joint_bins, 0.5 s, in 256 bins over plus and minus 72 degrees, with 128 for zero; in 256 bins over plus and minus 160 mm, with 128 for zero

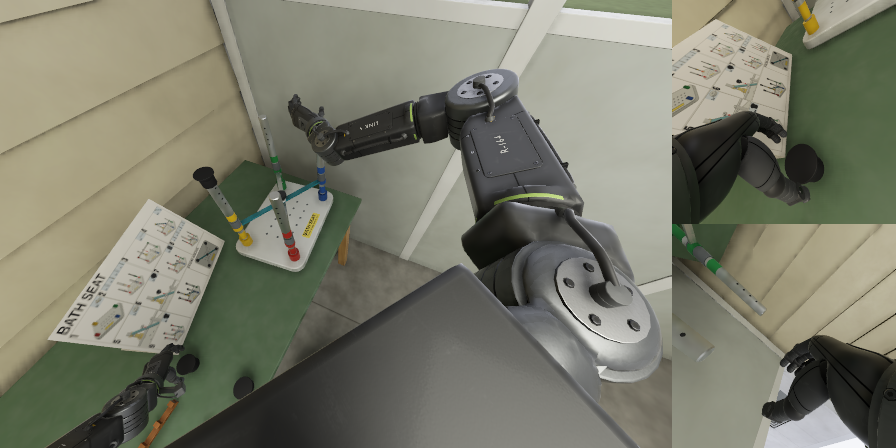R joints 95 45 -121 92 -19 -55 34, 706 -281 489, 76 -65 0, 65 76 0, 52, tips 12 7 104, 17 71 106, 3 72 106, -10 72 102, -23 73 92. L joints 28 64 -91 92 -23 -28 107, 364 341 69, 0 0 -100, -100 7 0, 68, tips 12 1 104, 20 -80 105, 6 -80 105, -8 -33 56, -17 -33 50. Torso joints 832. Base. Camera 116 -35 831, 49 -28 -82, -49 -87 0

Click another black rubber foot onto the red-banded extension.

128 128 128 128 128 128 128 164 128 128 128 128 128 128 128 128 128 128 128 128 128 128 128 122 120 132 115 120 132 134 218 128 128 128 128 128 128 128 128 128 128 128 128 128 128 128 128 128 128 128
